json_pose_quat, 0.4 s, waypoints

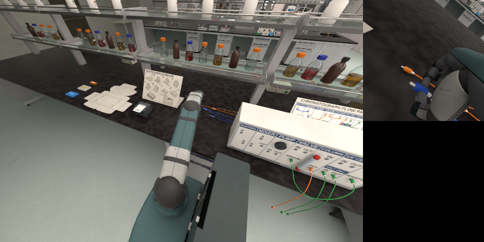R 213 -781 883, 14 -7 -99, 0 -100 7, 1, tips 18 34 106, 20 56 108, 7 45 63. Base. Head -66 46. Camera -27 99 1590, 29 -64 -72, -91 -41 0
{"arm": {"position": [0.213, -0.781, 0.883], "rotation": [0.035, 0.997, 0.000, 0.071], "gripper": 0.001, "thumb": [0.018, 0.034, 0.106], "index": [0.020, 0.056, 0.108], "middle": [0.007, 0.045, 0.063]}, "base": [0.000, 0.000, 0.000], "head": [-1.149, 0.798]}

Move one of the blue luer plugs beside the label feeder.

{"arm": {"position": [0.210, -0.784, 1.036], "rotation": [0.139, 0.986, 0.003, 0.089], "thumb": [0.019, 0.042, 0.103], "index": [0.020, 0.048, 0.104]}, "head": [-1.147, 0.798]}
